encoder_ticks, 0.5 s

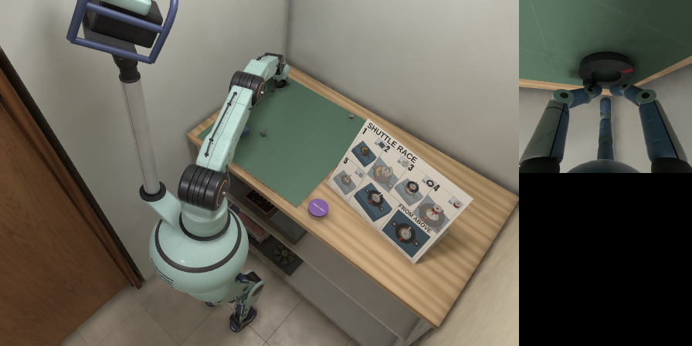R joints -25 68 46 -6 21 -56, 753 358 30, 58 27 -77, -1 95 32, 15, tips 0 -15 146, 14 8 147, -14 8 147. Torso joints 296. Base. Camera -386 -577 1281, 43 40 -81, 69 -73 0
1766,2824,2566,1980,2283,1412,15,0,-15,146,14,8,147,-14,8,147,296,0,0,2048

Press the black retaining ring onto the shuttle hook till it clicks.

1766,2729,2726,1978,2316,1416,16,0,-15,147,14,8,146,-14,8,147,296,0,0,2048
